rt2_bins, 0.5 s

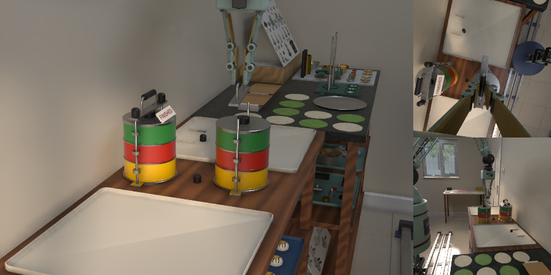R 627 301 276, 0 -1 -100, -99 -10 0, 14. Camera 265 1656 573, 30 -90 -31, -95 -32 2

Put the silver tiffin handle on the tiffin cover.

0 114 151 115 128 128 128 243
